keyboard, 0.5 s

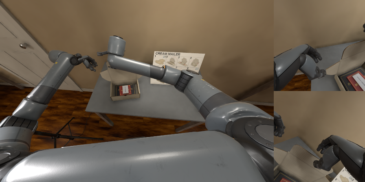R -124 405 520, -3 98 20, -13 -20 97, 34, tips 17 21 123, 26 72 124, 6 72 124, -15 72 121. L -316 484 511, 44 90 2, 12 -4 -99, 35, tips 17 -21 123, 26 -72 124, 6 -73 124, -15 -73 121. Base. Head -6 58. Camera 1524, 0 85 53, 100 0 0

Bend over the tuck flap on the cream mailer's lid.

R> a1 f42 w8 x7 thumb 0 3 -1 index 0 -3 0 middle 0 -2 0 ring 0 -3 0 L> f1 w1 x1
